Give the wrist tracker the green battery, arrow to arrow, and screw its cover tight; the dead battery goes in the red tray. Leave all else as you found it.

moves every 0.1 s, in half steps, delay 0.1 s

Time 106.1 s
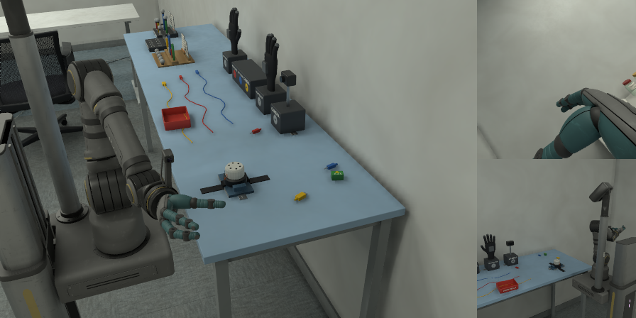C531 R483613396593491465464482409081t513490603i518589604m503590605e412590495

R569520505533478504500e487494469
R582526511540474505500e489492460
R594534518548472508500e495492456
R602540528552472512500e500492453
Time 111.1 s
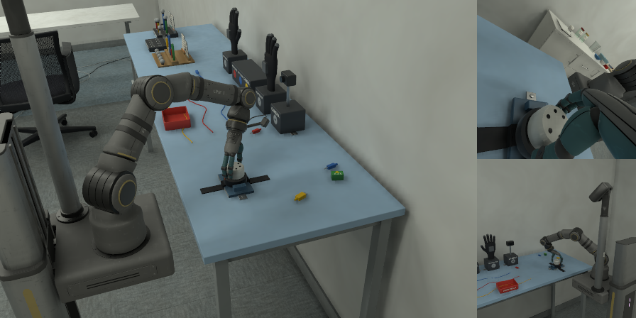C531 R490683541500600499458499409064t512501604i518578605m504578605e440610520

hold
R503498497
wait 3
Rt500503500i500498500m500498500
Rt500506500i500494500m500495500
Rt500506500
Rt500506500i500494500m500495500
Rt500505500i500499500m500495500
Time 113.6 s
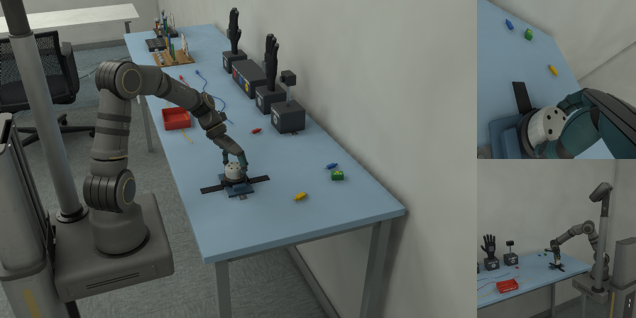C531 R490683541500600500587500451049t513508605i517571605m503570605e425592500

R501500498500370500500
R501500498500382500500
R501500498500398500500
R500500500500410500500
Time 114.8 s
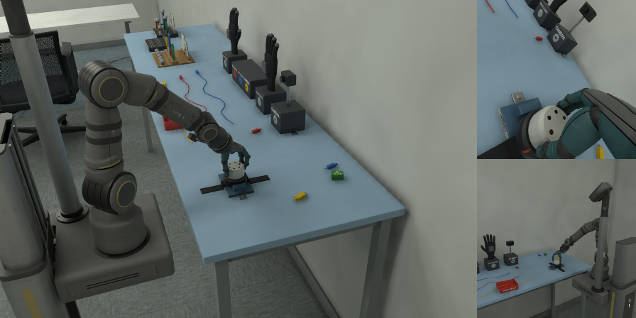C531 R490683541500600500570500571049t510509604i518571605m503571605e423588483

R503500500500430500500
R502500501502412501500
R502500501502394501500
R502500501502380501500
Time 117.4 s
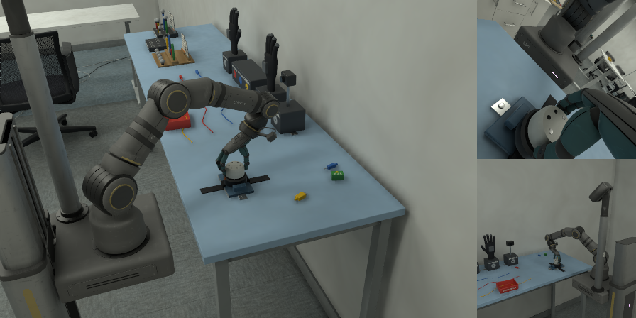C531 R490682541500600500403500475055t512505604i518574605m503573605e452611511

R500498497501548498500t501489499i500510500m500510500
R500498497501582498500t501490500i500510500m500510500
R501498498501610498500t500495500i500505500m500506500
R501498498502628501500i500499500m501500500
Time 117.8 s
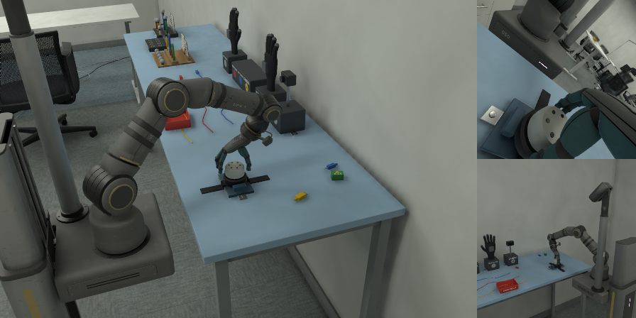C531 R490682541501600500401501514075t513496604i518584605m503583605e451607507

R501498498502634501500t500502500i500496500
R501498498502636501500
R501498498502636501500m500499500
R501498498500636500500
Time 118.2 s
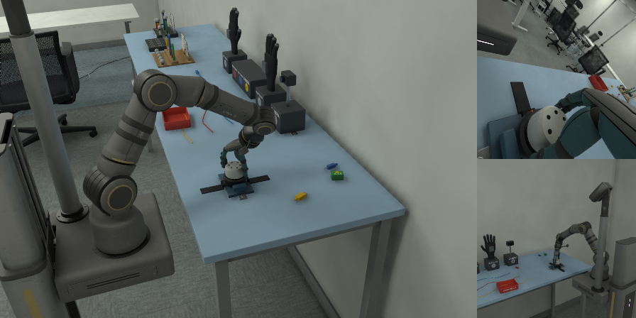C531 R490682541500600500440500580071t513497604i518580605m504581605e444598498

R500498497500636500500
R500500497500636500500
R500500497500632500500
R501500496501614498500
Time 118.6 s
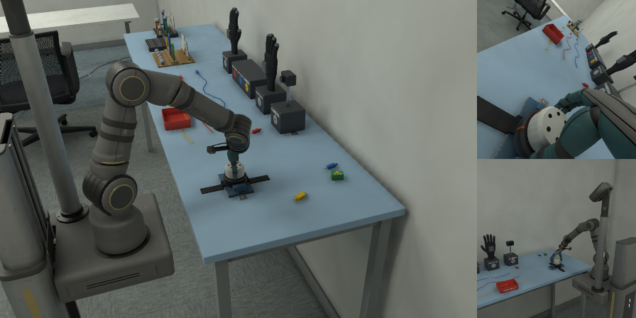C531 R490682541500600499515501599070t513498604i518580605m504581605e431590489

R503498497501594498500
R503500497500578500500
R501500498500568500500
R502498501500558500500
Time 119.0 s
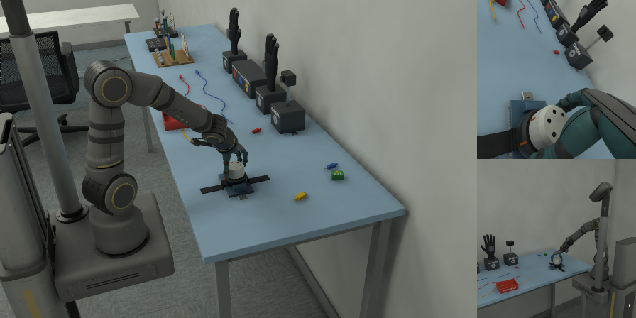C531 R490683540499600499561501579070t513498604i518580605m504581605e424589484

R502498501501550498500
R503498503501544498500
R502498501501542498500
R503498500501542498500
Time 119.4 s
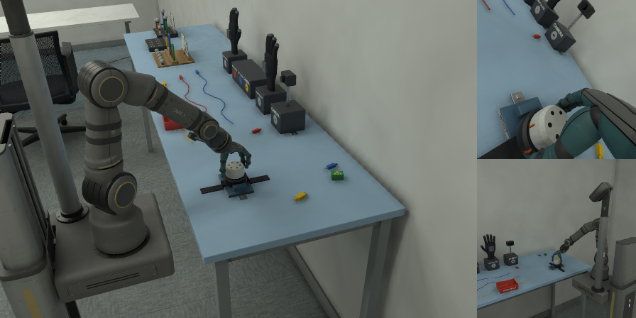C531 R489683541500600499580501560070t513498604i518580605m504581605e422588483

R503498500501542498500
R504498498500548500500
R504498498500570500500
R506498499501592498500
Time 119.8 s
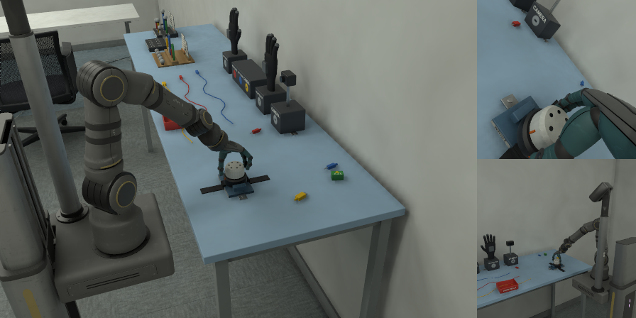C531 R489683541499600499593501535070t513498604i518580605m504581605e422588484

R504498501500614497500
R504498501500626497500e516518578
R503498500501634498500
R501498498500634497500t500503501i500498500m500499500
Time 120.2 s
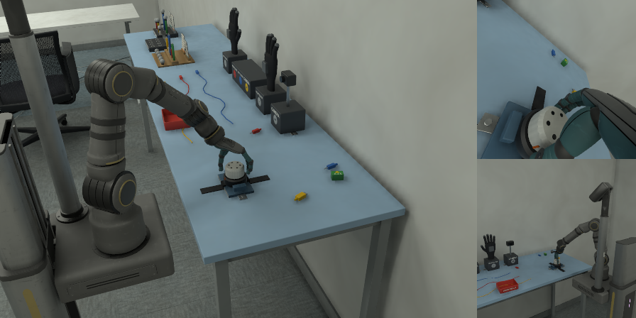C531 R490682541499600500595501468070t513498604i518580605m504581605e425591495

R498500499498622499500t500505501
R498500499498604499500t500513501i499493501m500497500
R498500499500570500500t500501500i500499500
Rt500508500i500494500m500497500
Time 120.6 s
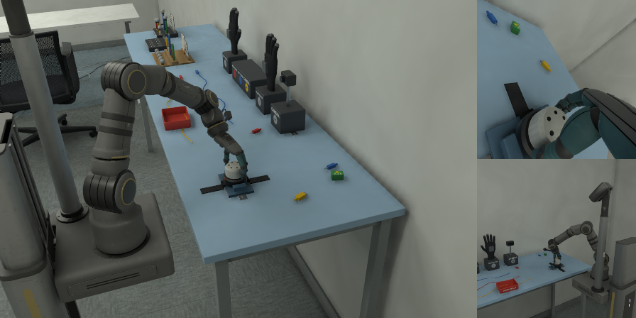C531 R490682541500600500557500418059t513505605i518576606m504579605e429597508

Rt500495499i500502499m500499499
Rm500499500
hold
R501500498
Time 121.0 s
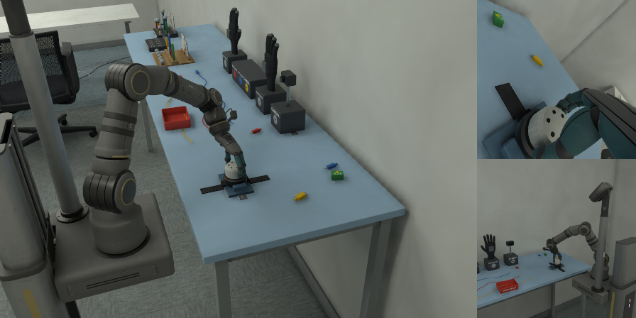C531 R490682541500600500553500415063t512501604i518577605m504577605e429597509

Rt500505500i500494500m500495500
Rt500506500
Rt500506500i500494500m500495500
Rt500506500i500499500m500495500
Rt500501500m500495500
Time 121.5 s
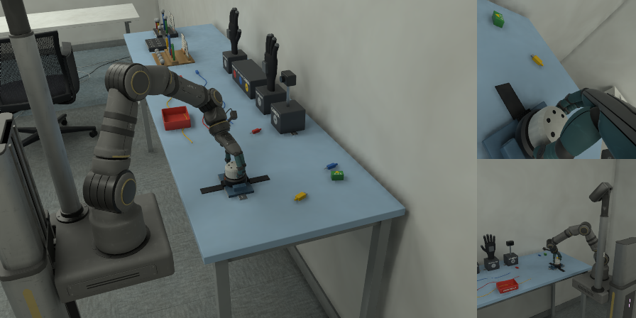C531 R490682541500600500553500415053t513506604i518572605m504572605e429597509

Rt500508500i500494500m500498499
Rt501517499i500487500m500495499
Rt502527496i500482498m500492498
R501498498500492500500
R501498498500472500500t501526496i499482498m500491499
R501498498500444500500
R501498498500410500500
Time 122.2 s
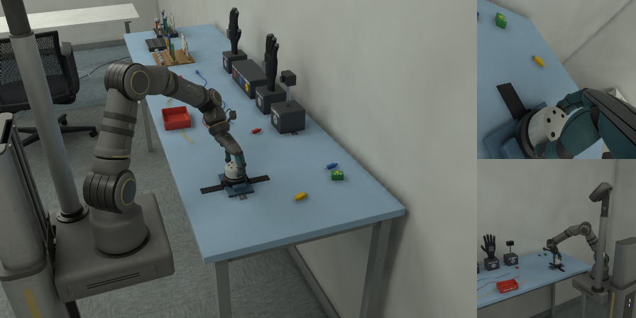C531 R490682541500600500560500420051t513508605i518571605m503571605e428596506

R501498498500386500500
R501498498500372500500
R500500497500368500500
R500500497500368500500
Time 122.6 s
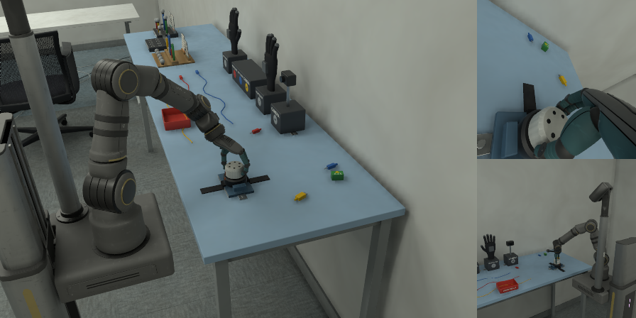C531 R490682541500600500596500472051t512507605i518571605m503571605e424590493

R498500499499378502500
R500500497500404500500
R501500498500432500500
R501500498500452500500
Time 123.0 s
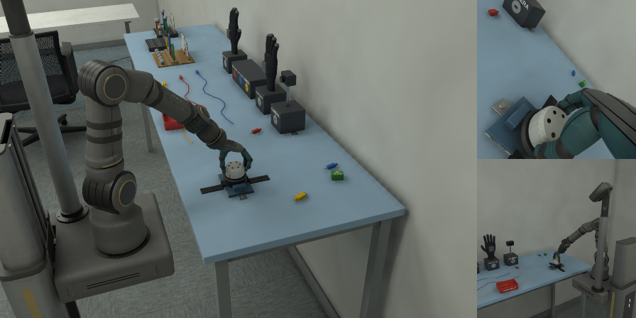C531 R490682541500600500593500537051t513508605i518571605m503571605e422588484

R501500498500460500500
R501500498500460500500
R501500498500460500500
R503500497500458500500
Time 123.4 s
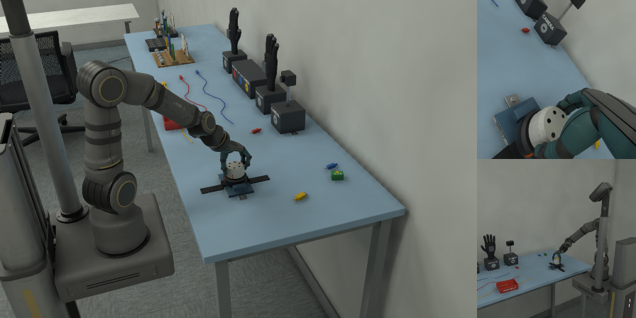C531 R490682541500600500581500559051t512508605i518571605m503571605e422588483

R501500498500454500500
R501500498500450500500
R501500498500446500500
R501500498502446501500
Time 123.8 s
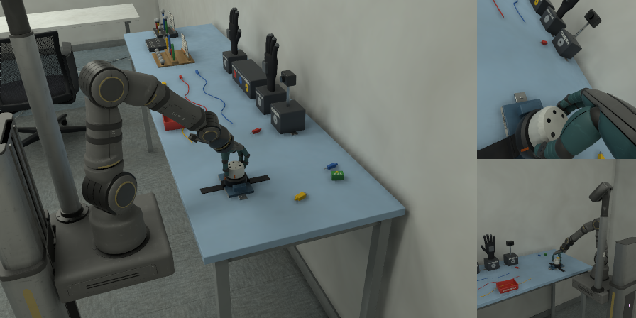C531 R490682541500600499563501578051t513508605i518571605m503571605e424588484

R502500501502436501500
R502500501502410501500
R502498501500386500500
R503498500500370500500e570532563
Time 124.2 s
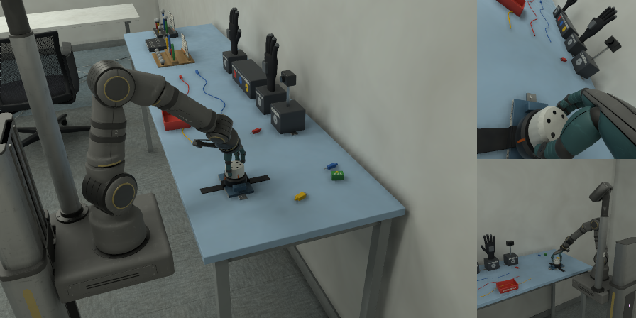C531 R490682541500600499526501596051t513508605i518571605m503571605e430590488

R501500498502364501500
R500500500502364501500
R500500500502364501500
R500500500500364500500
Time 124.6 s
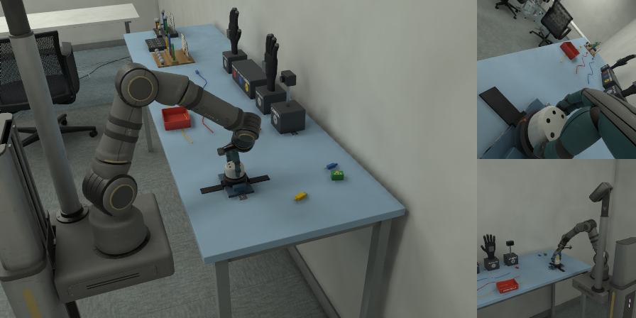C531 R490682541500600500452500588051t513507605i518571605m503571605e442597499

R500500500499362502500
R500500500499362502500e546558554
R500498500499370502500t499527495m501492499
R500494500497386500500
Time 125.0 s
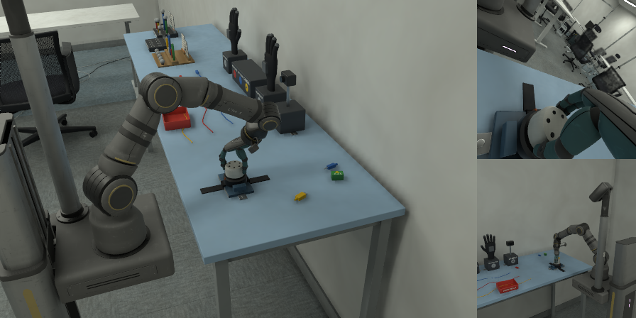C531 R490682541500600501404500527051t514507605i518571605m503571605e451606507

R500492500497412500500
R500492500498446499500
hold
hold
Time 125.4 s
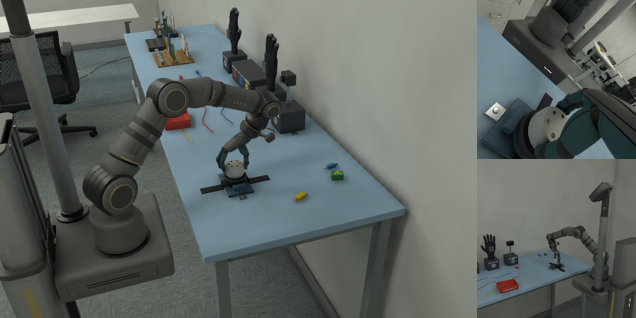C531 R490681541500600500402500480051t512508605i518571605m504571606e452609510

hold
hold
R501488498
R501476498
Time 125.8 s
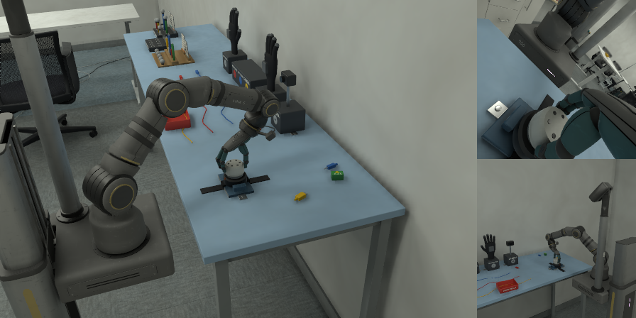C531 R490681541500600500402500479051t511508605i518571605m504571606e452609510

R501464498500504500500
R500462500499510502500t503526495
R493466518499524502500
R487476541500540500500
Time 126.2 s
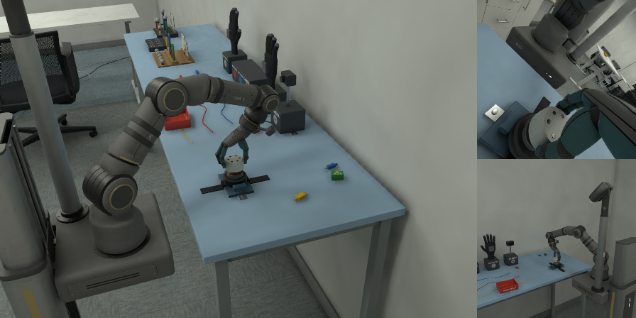C531 R490675541500600500402500482051t511508605i518571605m504571606e451608509

R477490572500556500500
R469502594502568501500e484500516
R465510608502574501500
R462516614502576501500
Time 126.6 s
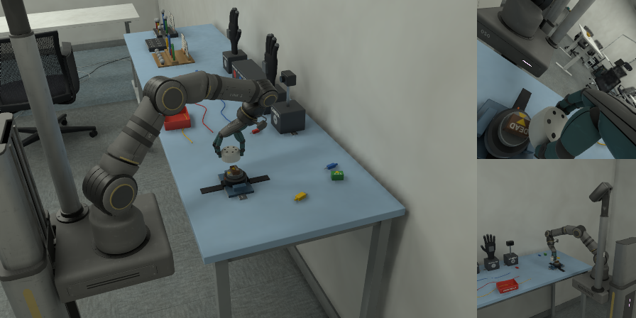C531 R486674553500600499401500514051t512508604i518571605m504571606e449608511

R466534607500572500500t504526495
R470554592501564498500
R480572561501544498500
R490578531
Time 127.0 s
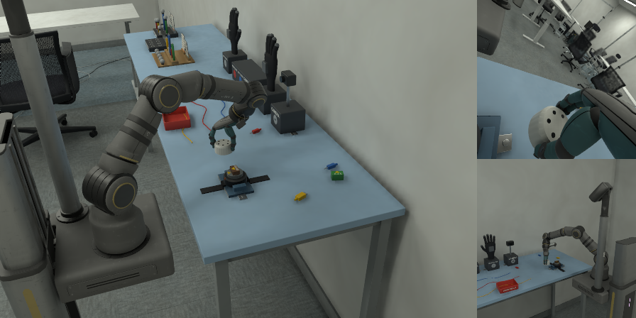C531 R480680571500600499414500551051t513508604i518571605m504571606e446609514

R498568509
R500552500t501520498i499487499m500494499
R501532498t500507500i500495500m500498500
R501518498t500499500i500501500m500501500
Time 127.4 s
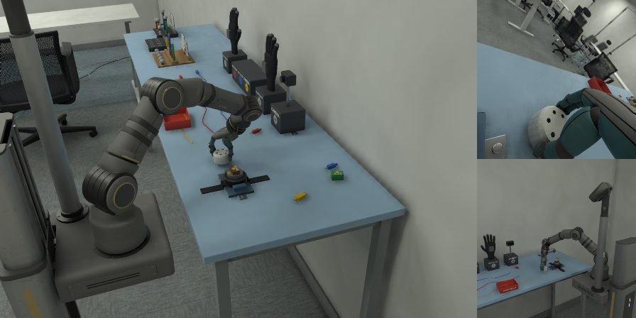C531 R479691573500600500418500557051t514507604i518571605m504571606e448611516

Rt500499500m500502500
Rt500499500i500502500m500502500
Rt500499500i500502500m500503500
Rt500494500i500506500m500505500
Rt500493500i500508500m500507500
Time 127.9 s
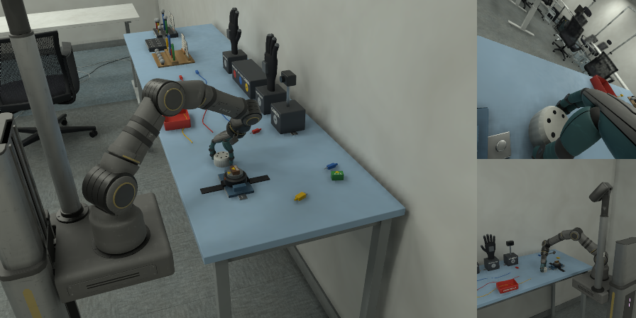C531 R479693573500600500418500557057t513504604i518574605m504574606e448612516

Rt500495500i500505500m500504500
Ri500501500
R501490498
R501472498t499501500
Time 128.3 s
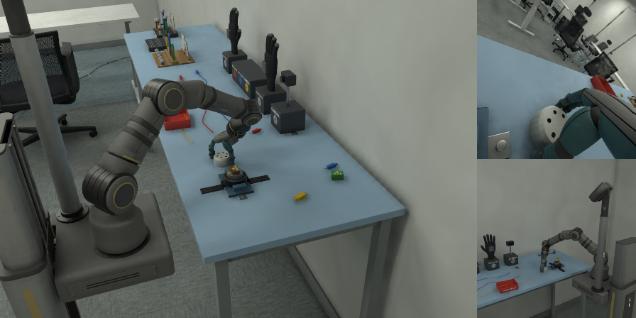C531 R479693573500600500418500557068t513499604i518579606m504579606e448612516

R501446493501506498500t499505500i500496500m500495500
R503422484502514494500i500490500m500491500e466454472
R504414467507534485500t500505500i500496500m500496500
R509424445515558476500t500505500i500496500m500495500
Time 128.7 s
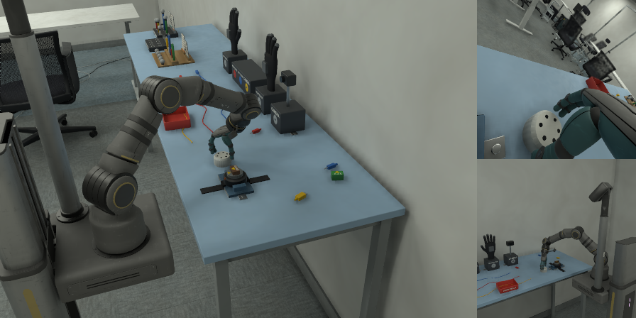C531 R480684572503600501420502561058t512503604i518573606m504573606e443605512

R513440422521578468500t500505500i500497500
R517454402524584468500t500502500i500501500m500500499
R518468388523572472500t500507500i499496500m500497499
R522486380518550481500t500502500i500499500m500499500
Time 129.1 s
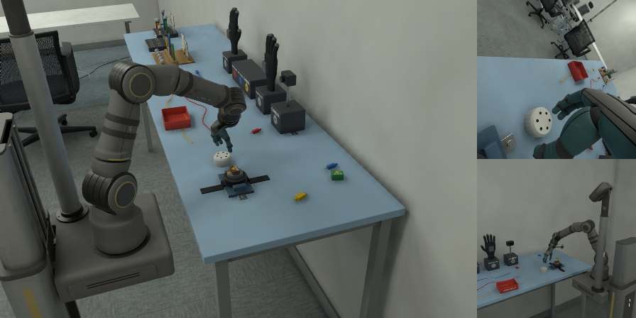C531 R482674560522597507453504588052t513507604i518572606m504571605e428590491

R522498389512530489500t500507500i500496500m500497500
R519506412t500499500i500500499m500500501
R513506441t500499500m499500500
R508504468i500501500m500501500
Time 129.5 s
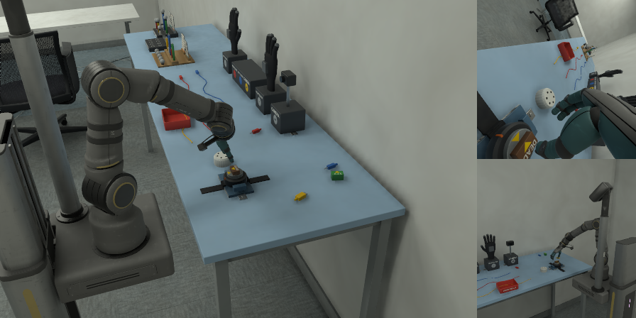C531 R486673543530595510470499595045t513511605i518569605m504569606e423588481

hold
hold
hold
hold
R506514502
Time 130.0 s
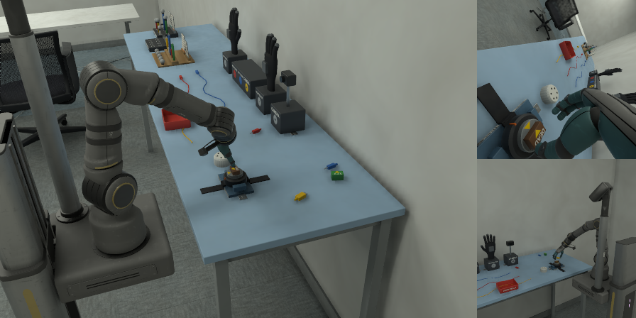C531 R487673540530595509470500595048t512509604i518570605m504570605e423588481

R510530503
R515542504
R516544503t500503500i500497500m500497500
R512534502t500505500i500495500m500495500
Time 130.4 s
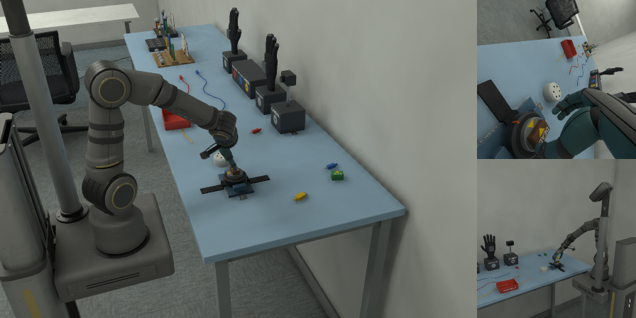C531 R488678541530595509470500595048t512509604i518570605m504570605e427589485

R507520501i500495500m500495500
Rt500505500i500495500m500495500
Rt500504500i500495500m500495500
Rt500504500i500495500m500495500
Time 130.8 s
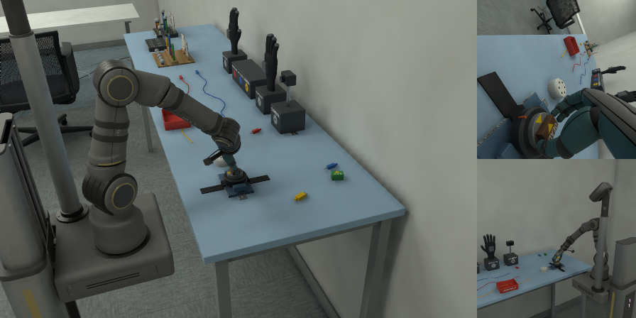C531 R489681541530595509470500595037t513514605i518564605m504564605e428590487

Rt500499500i500495500m500495500
Ri500499500m500497500
Rt501513497i500492498m500496498
R501494498t502526493i499485496m500493497
R501482498t503535488i499479493m500490496
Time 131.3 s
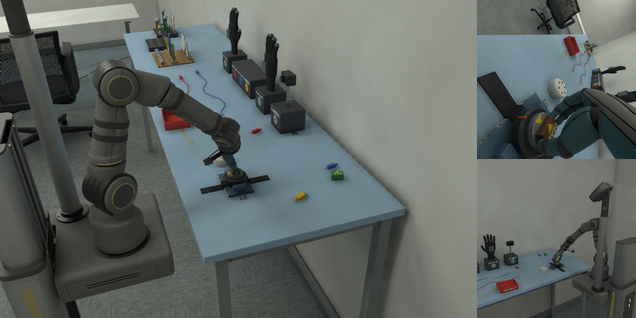C531 R489681541530595509470500595031t513516604i518560605m504560605e428590487

R497466503t503533488
R493450512502500501500t503533488i499478492m500488496
R479450537505500504500
R460466573509500508500
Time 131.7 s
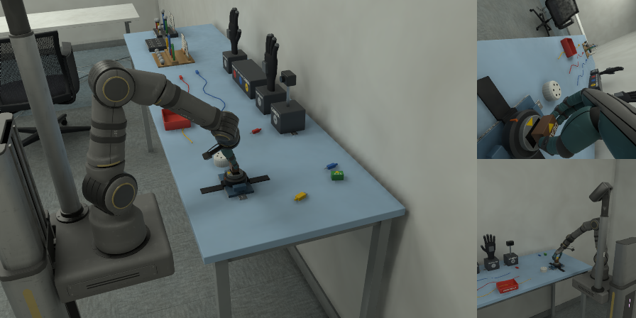C531 R488675543529595510470499595030t513517604i516560605m503560605e426589484

R443482603514500512500
R429490626518500513500
R426494633520500514500
R423494636520500514500
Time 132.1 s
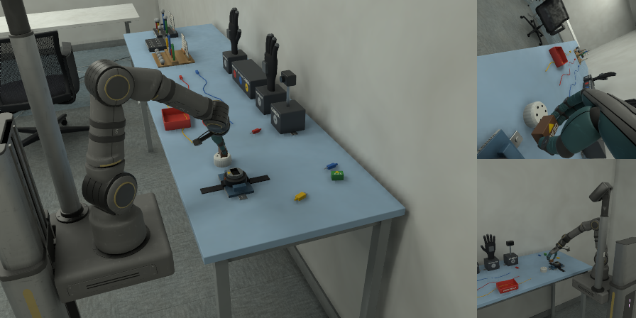C531 R477672563523596518471489595030t513517604i516560605m503560605e425589488

R422498638518500513500
R421498639516500508500
R421500639515502507500e500520562
R421502639512502505500
